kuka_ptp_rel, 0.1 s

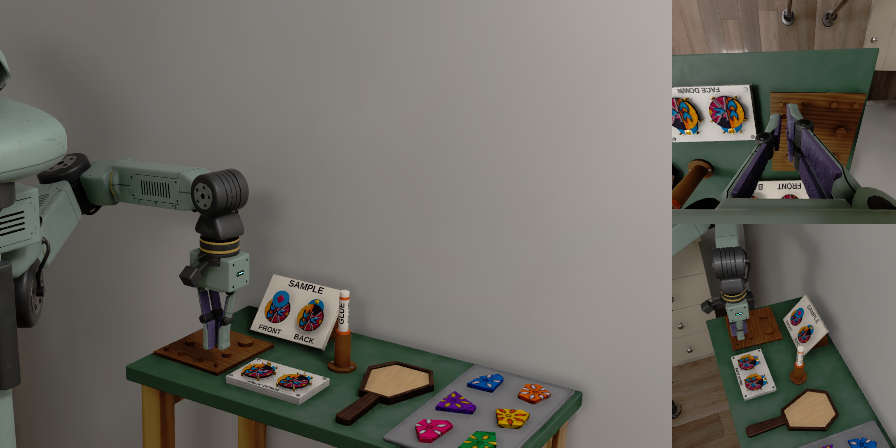R joints -37 99 72 131 71 97 81, 519 -171 53, 0 0 -100, -3 100 0, 6. Torso joints 618. Camera -756 -1289 757, 78 55 -29, 58 -81 3

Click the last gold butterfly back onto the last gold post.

PTP_REL {A1 3.52, A2 0.63, A3 1.10, A4 -3.00, A5 0.50, A6 -0.37, A7 -0.60}
GRIP(0.0)
